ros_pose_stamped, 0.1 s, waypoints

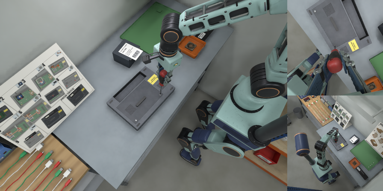R 370 180 197, 0 -1 -100, 95 -31 0, 31. Base. Camera 177 574 884, 27 -36 -89, -79 -61 0
pose: {position: {x: 0.3701, y: 0.1801, z: 0.1966}, orientation: {x: 0.808, y: 0.589, z: -0.004, w: 0.003}}
gripper: {position: 0.0313}
base: {forward: 0.0000, left: 0.0000, turn_left: 0.000}

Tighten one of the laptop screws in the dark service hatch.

pose: {position: {x: 0.3722, y: 0.1800, z: 0.1963}, orientation: {x: 0.635, y: 0.773, z: -0.003, w: 0.001}}
gripper: {position: 0.0224}
base: {forward: 0.0001, left: 0.0001, turn_left: 0.000}
